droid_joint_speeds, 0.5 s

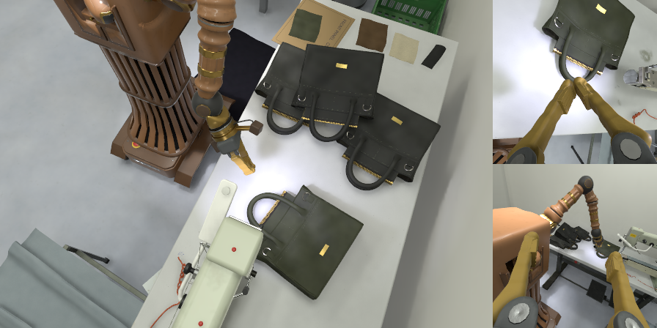R joints 149 43 39 102 36 -76 85, 354 -92 1238, -41 91 -7, 91 41 -7, 100. L joints 159 33 -28 124 -122 -37 10, 358 578 903, 24 61 -76, 81 30 50, 0. Torso joints 320. Camera 667 704 1750, -35 -15 -93, -41 91 1

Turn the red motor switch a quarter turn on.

[0.00, 0.00, 0.00, 0.00, 0.00, 0.00, 0.00, 0.00, -0.69, -0.41, 0.60, 0.00, 0.82, -0.56, 0.41, 1.00, -0.001]
